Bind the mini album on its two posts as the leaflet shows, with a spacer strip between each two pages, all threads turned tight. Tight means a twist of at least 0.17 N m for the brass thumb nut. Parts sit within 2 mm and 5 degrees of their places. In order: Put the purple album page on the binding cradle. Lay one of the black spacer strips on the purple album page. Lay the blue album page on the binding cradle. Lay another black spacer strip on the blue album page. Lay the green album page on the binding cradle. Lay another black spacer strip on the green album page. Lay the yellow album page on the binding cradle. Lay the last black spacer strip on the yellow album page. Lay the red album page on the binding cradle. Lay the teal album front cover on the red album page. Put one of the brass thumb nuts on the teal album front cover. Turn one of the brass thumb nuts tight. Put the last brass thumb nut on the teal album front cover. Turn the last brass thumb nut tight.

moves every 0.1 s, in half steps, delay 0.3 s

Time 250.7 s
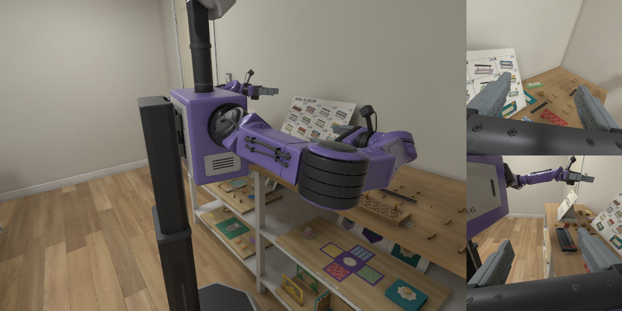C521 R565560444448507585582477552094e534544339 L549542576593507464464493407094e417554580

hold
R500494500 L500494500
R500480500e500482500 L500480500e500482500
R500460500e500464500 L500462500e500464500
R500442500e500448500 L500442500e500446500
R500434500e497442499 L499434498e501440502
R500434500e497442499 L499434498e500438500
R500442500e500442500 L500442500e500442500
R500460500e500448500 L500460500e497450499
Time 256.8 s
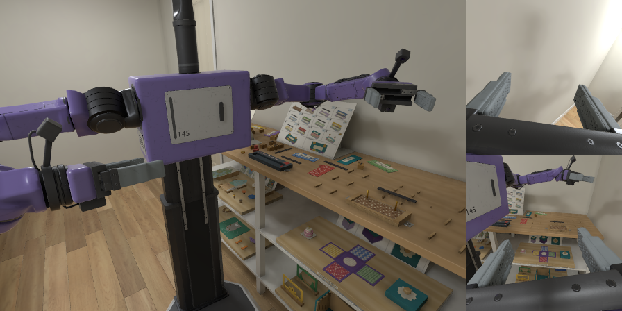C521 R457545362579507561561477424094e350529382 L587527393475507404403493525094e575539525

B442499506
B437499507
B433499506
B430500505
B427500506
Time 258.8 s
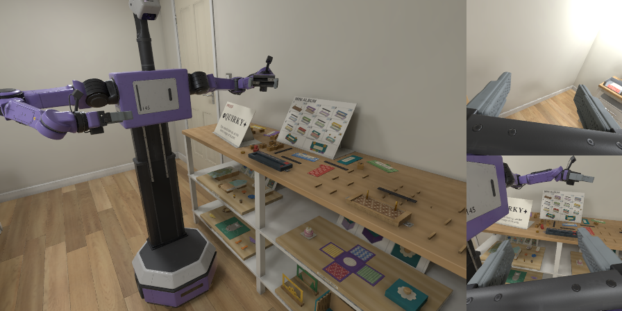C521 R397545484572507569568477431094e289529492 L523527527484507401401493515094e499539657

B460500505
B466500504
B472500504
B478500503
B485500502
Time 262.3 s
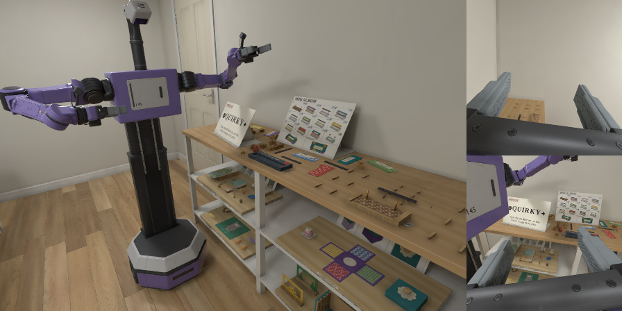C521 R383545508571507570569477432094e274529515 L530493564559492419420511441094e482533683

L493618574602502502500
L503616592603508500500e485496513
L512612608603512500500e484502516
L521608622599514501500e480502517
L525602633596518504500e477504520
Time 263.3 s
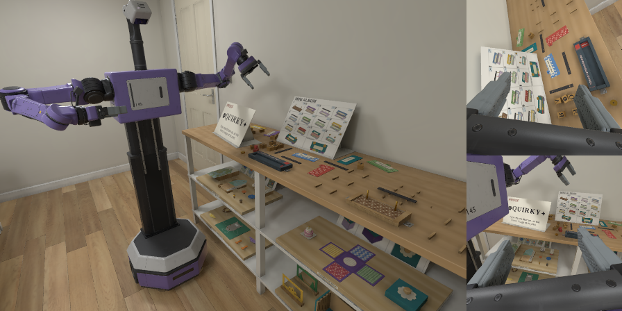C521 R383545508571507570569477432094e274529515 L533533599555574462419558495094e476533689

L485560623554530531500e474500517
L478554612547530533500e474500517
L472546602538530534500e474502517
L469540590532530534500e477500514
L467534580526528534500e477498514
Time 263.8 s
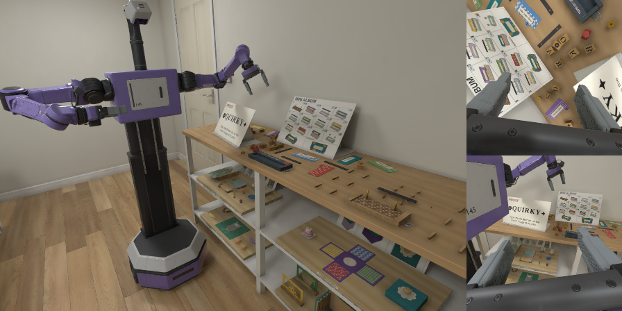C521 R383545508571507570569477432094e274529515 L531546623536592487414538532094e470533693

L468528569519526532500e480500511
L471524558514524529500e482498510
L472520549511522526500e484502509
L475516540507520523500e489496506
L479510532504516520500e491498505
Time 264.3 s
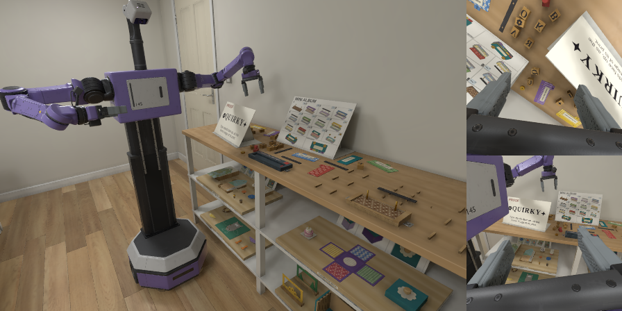C521 R383545508571507570569477432094e274529515 L525553638514599498416513553094e466534695

L483508525503512516500e491498505
L487506517501508510500
L491504511500506506500
hold
hold
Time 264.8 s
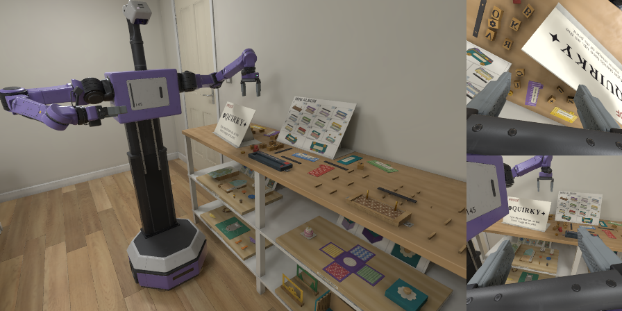C521 R383545508571507570569477432094e274529515 L521555644502600500422501562094e464534696

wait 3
L505504503501500502500
L516512511502504506500
L535528522501508510500e510474497
Re500502500 L556546536501510515500e513460494
L578564550499512515500e518446490
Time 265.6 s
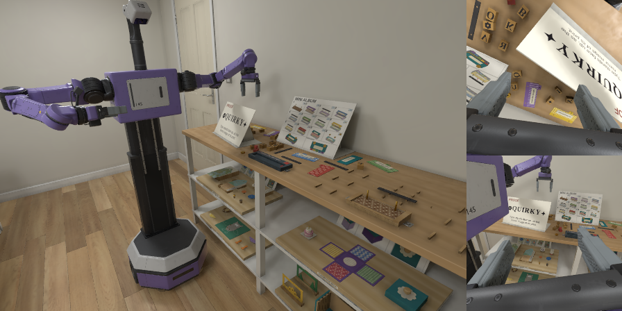C521 R383545508571507570569477432094e274529515 L521555645500600500422500563094e464533697

L594580568496510514500e523442486
L604590586495506510500e529440480
L609596601495500504500e532442475
L609592616496494495500e534444470
L605580621499490485500e534456470
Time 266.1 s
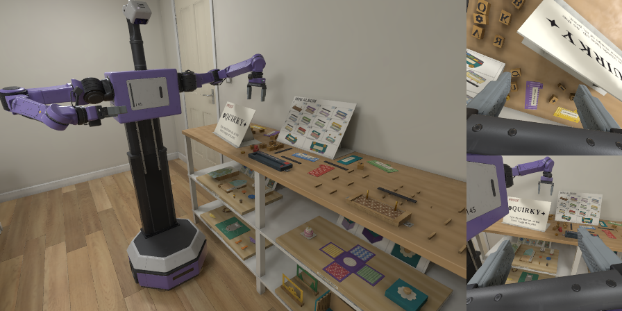C521 R383545508571507570569477432094e274529515 L533565653490600500427493568094e468524694

L594562621502488480500e531462471
L577544607506488479500e525470475
L557528584506490481500e515478482
L534514554
L518506528
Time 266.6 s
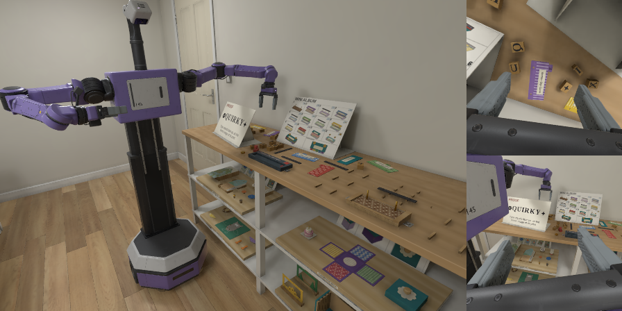C521 R383545508571507570569477432094e274529515 L552581674493600498425496566094e474516689

hold
hold
L501500502
hold
L500500500500500500492
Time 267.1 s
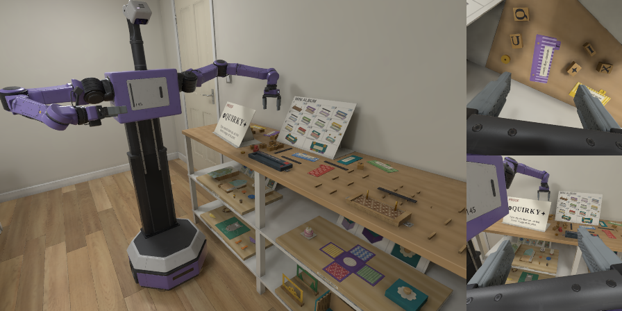C521 R383545508571507570569477432094e274529515 L558584682500600500422500563094e475514687

L500512500
L503530501
L503558501
L505582503
L505598503
L505604503
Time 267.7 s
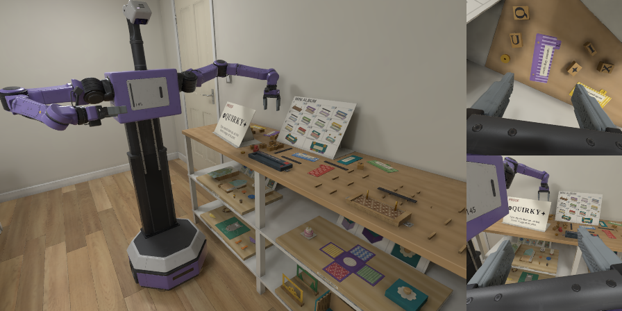C521 R383545508571507570569477432094e274529515 L558586683500600500422500563086e476516687

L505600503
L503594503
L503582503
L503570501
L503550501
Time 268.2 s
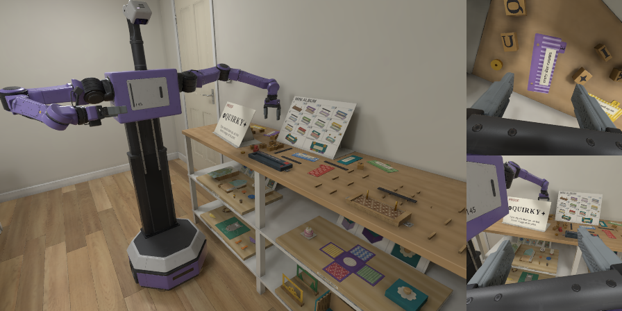C521 R383545508571507570569477432094e274529515 L559604683500600500422500563086e480522685

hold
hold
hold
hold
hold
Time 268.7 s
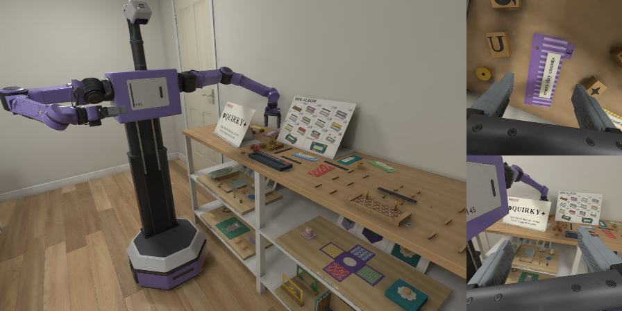C521 R383545508571507570569477432094e274529515 L560615683500600500422500563086e483526682

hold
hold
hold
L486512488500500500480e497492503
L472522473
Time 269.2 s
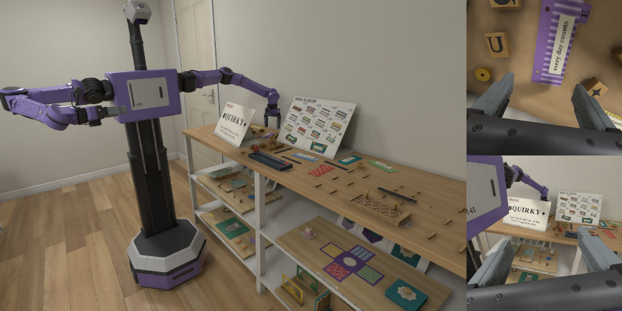C521 R383545508571507570569477432094e274529515 L560616683500600500422500563086e483526682

L460534461
L453538454500498500500
L457542459
L467542469
L479538480
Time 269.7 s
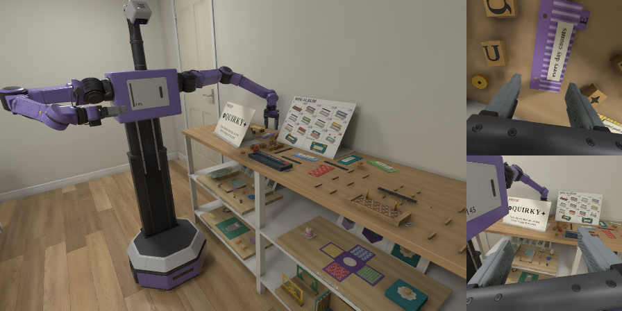C521 R383545508571507570569477432094e274529515 L556619680500600500422500563066e481524684

L490532489
hold
hold
hold
hold
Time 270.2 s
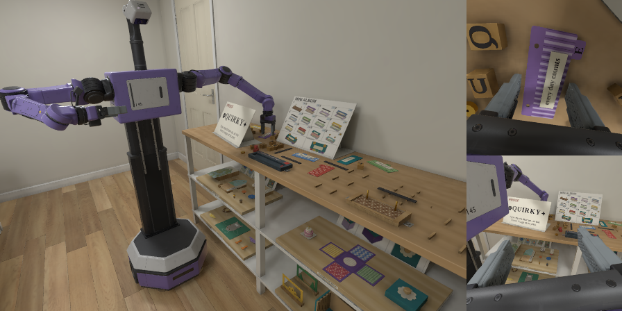C521 R383545508571507570569477432094e274529515 L551626675500600500422500562066e481525684

hold
L500502500500500500460
L500502500500500500460
L498504501500500500460
L498504501500500500490
L500504500500500500490
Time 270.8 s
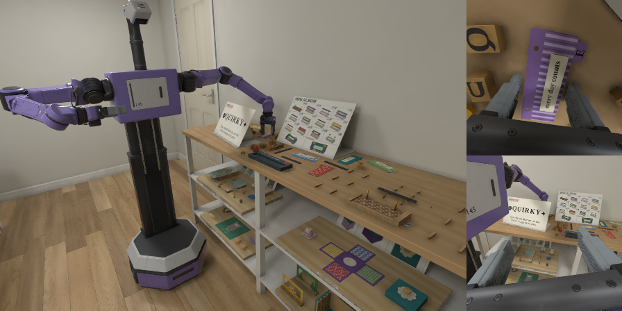C521 R383545508571507570569477432094e274529515 L551627675500600500422500562055e481525684

L500504500500500500490
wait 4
L500486500
L500466500
L500436500
L499410498e475464519
L499388490
L500376475501498502500
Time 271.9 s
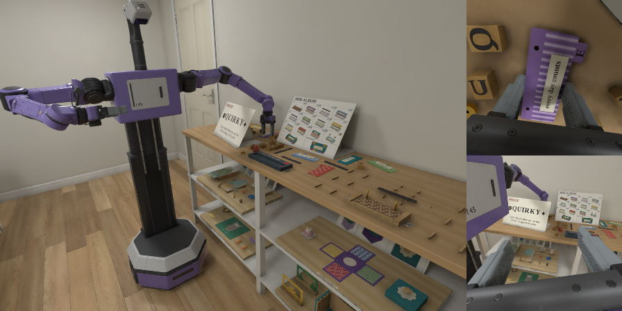C521 R383545508571507570569477432094e274529515 L551623675500600500422500562055e480524686

L505384444501486502500
L507402413501470502500
L511430387500454500500
L513454372500442500500
L515472365500434500500
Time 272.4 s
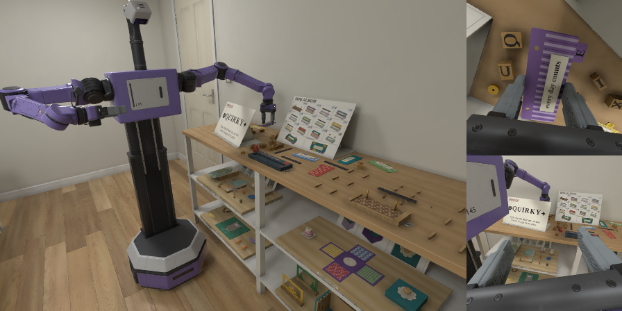C521 R383545508571507570569477432094e274529515 L551602668500600500418500558055e475517688

L514482363500430500500
L510488364500426500500
L502494365500424500500
L492502368499422498500
L483508371499424498500
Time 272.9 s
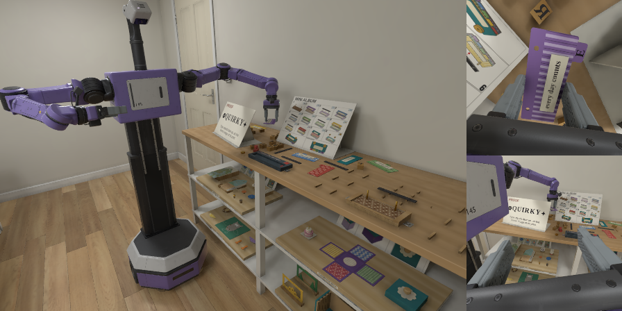C521 R383545508571507570569477432094e274529515 L554596644500600500402500520055e482520683

L473516378499428498500
L467520387500434500500
L464524396500440500500
L463524407500448500500
L467522418500458500500
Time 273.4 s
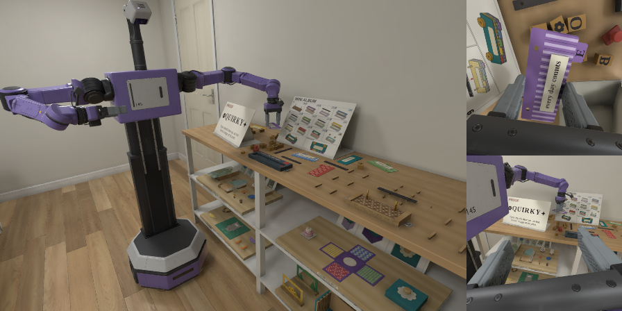C521 R383545508571507570569477432094e274529515 L551597620500600500404500472055e489526675

L471518432499468498500
L480512452499480498500
hold
L494502489500494500500
hold
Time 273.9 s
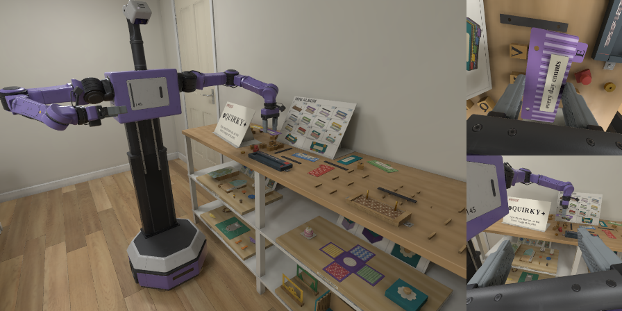C521 R383545508571507570569477432094e274529515 L545601605500600501415501447055e493529669

hold
hold
hold
B503500500
B509500500
B517500500
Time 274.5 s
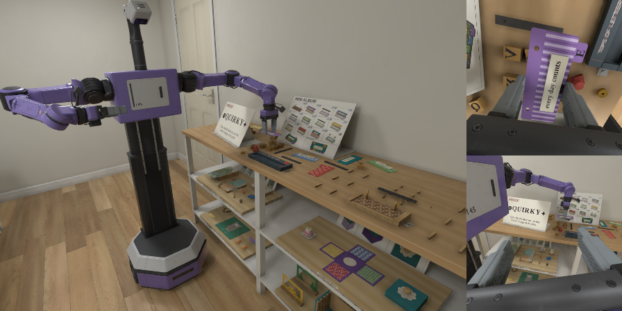C521 R383545508571507570569477432094e274529515 L544602603500600501417501445055e494529668

B524500500
B531500500
B537500500
B543500500
B549500500
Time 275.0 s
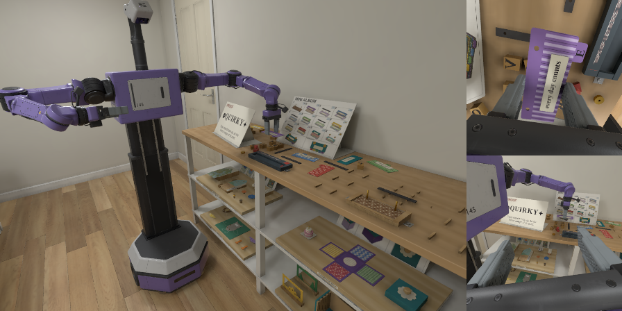C521 R388545501571507570569477432094e279529507 L549601596500600501416501445055e499529661

B555500500
B560500500
B564500501
B568500501
B571500501
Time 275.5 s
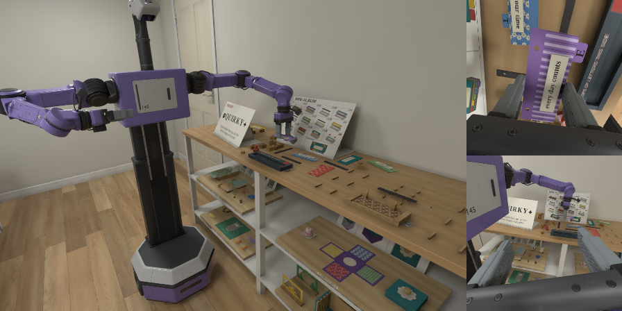C521 R402545480571507570569477432094e293529486 L563601575500600501416501445055e513529640

B574500500
B576500500
B578500500
B578500500
B578500500
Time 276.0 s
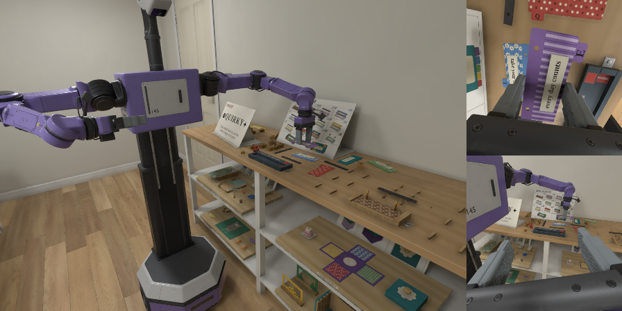C521 R423545450571507570569477432094e314529456 L584602545500600501417501445055e534529610

B577500500
B576500501
B574500501
B572500500
B569500500
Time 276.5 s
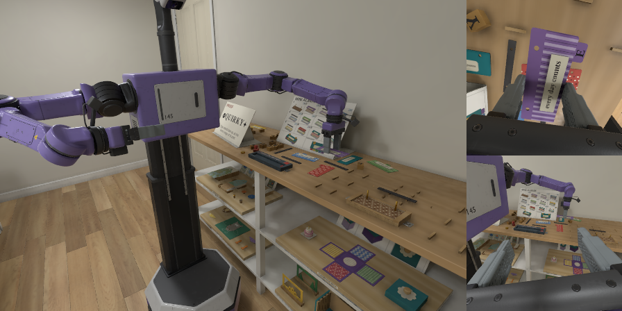C521 R445545417571507570570477432094e336529424 L606602513500600501417501445055e556529577

B565500500
B560500500
B555500500
B549500500
B544500500
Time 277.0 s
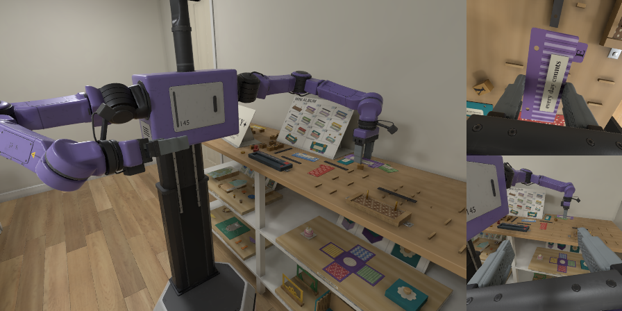C521 R465545388571507570570477432094e356529395 L626602484500600501417501445055e575529549

B538500500
B531500501
B524500501
B517500500
B510500500
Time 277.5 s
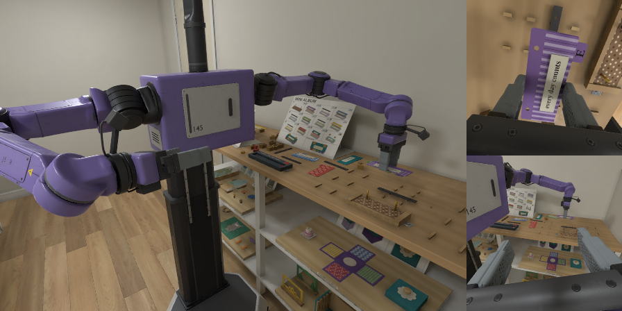C521 R477545371571507570570477432094e368529377 L638602467500600501417501445055e587529532

hold
hold
hold
hold
hold
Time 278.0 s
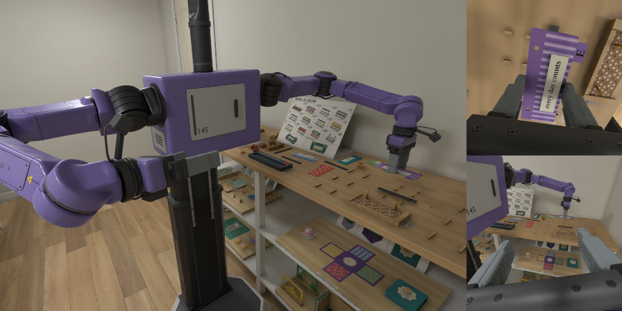C521 R480545367571507570570477432094e371529373 L641602463500600501417501445055e590529528

L485504486
L468508473
L447514454
L433520442
L420524429
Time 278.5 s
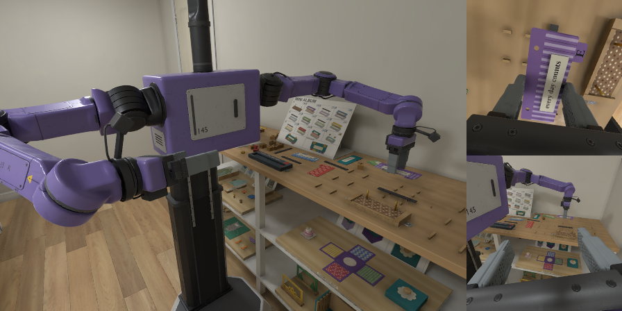C521 R480545367571507570570477432094e371529373 L639602462500600501417501445055e590530528

L412528424
L411526422
L415526427
L421522433
L430520441
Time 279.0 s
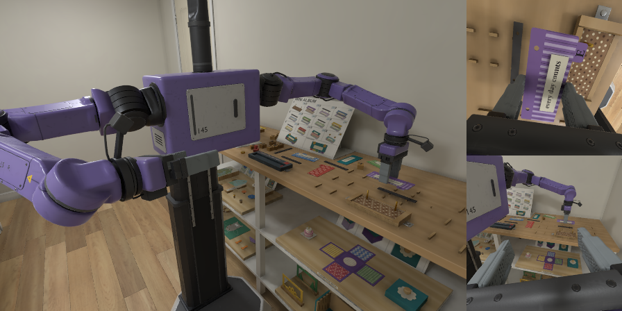C521 R480545367571507570570477432094e371529373 L625606449501600501417501445055e592532524

L441516450
L453514459
L468508473
hold
hold
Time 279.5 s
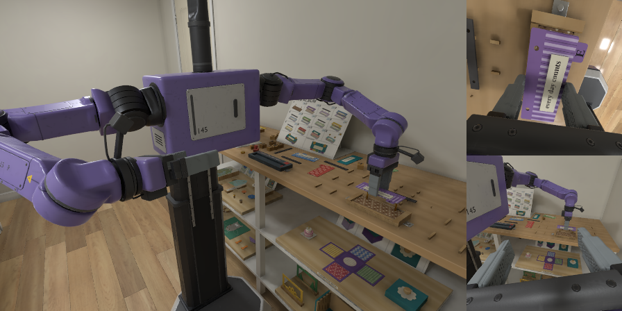C521 R480545367571507570570477432094e371529373 L612610438500600501417501445055e595535517

hold
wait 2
L503502501
L508502504
L511502507
L511502509500502500500
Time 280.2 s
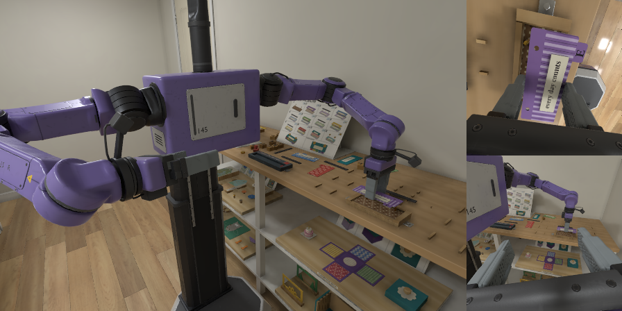C521 R480545367571507570570477432094e371529373 L610611436500600501417501445055e595535516

L511504507
L511504507
L511506507
L510506505
L508508504
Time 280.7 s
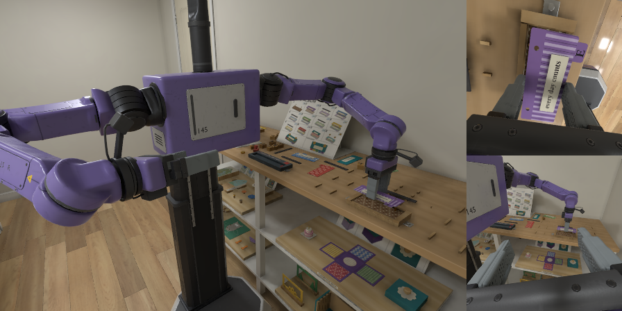C521 R480545367571507570570477432094e371529373 L612611438500600501416501445055e595535517

L505510503
L503514503
L501514502
L500516500
L500514500
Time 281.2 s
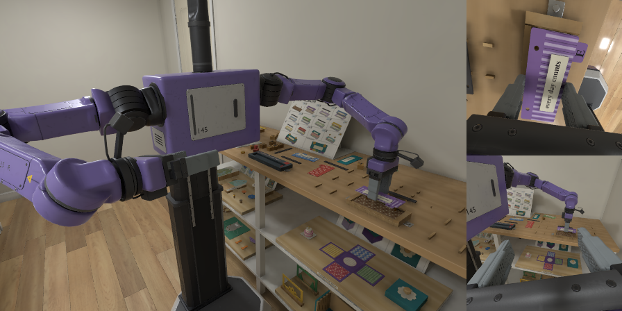C521 R480545367571507570570477432094e371529373 L613613438500600501416501445055e595535517

L500516500
L500516500
L500516500
L500514500
L500514500
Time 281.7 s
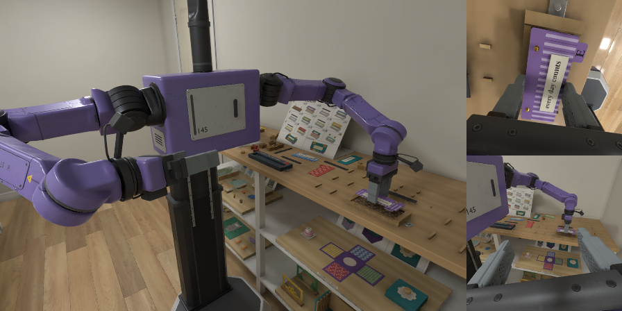C521 R480545367571507570570477432094e371529373 L613616438500600501416501445055e595536516

L500514500
L500516500
L500516500
L500516500
L500514500
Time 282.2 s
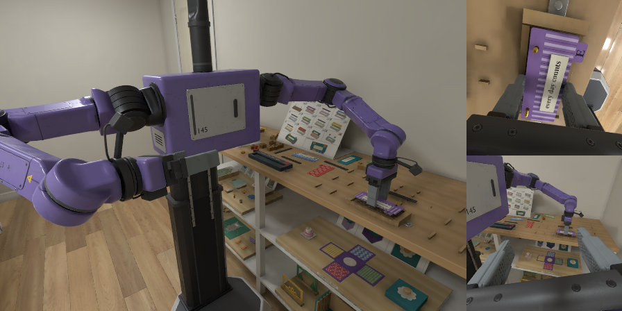C521 R480545367571507570570477432094e371529373 L613619438500600501416501445055e595537515

L498510501
hold
hold
hold
L500502500501500502510
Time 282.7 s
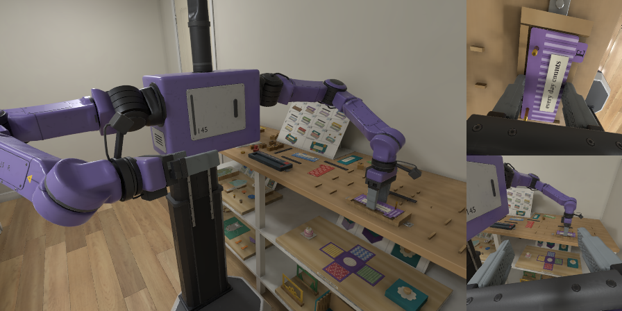C521 R480545367571507570570477432094e371529373 L613621438500600501416501445055e595537515

L500502500501500502508
L500498500
L500478500500500500500
L501452502
L506420513
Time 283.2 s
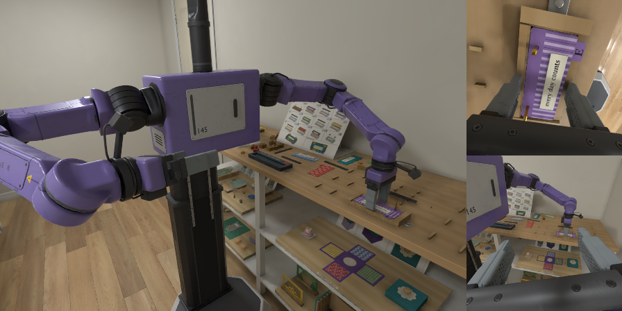C521 R480545367571507570570477432094e371529373 L613621438500600501416501445065e595537515

L510400524497496499483
L516404543492480494500
L521424556486462490500
L523448564482446483500
L524468566479438480500e448460584
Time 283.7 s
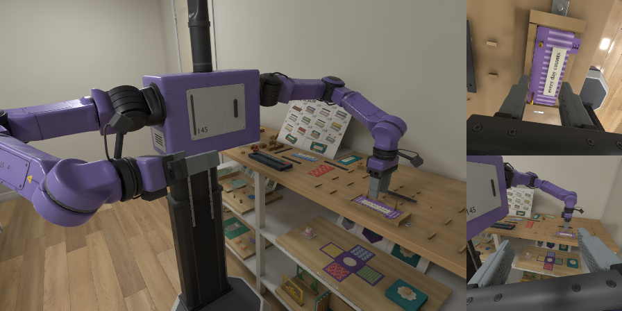C521 R480545367571507570570477432094e371529373 L614608441501600500417501444046e594533520

Re500500500 L523480564479434475500e447460576
L522488562481432473500
L522492560482432472500
L519494559486432469500
L517496560488432468500
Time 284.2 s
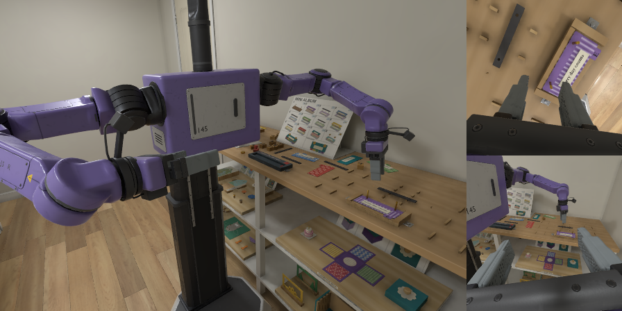C521 R480545367571507570570477432094e371529373 L619601453517598490445501417046e584526536

L517496558491430467500
L517496558493430466500
L516496556497430465500
L515496558500430466500
L515496560503432465500
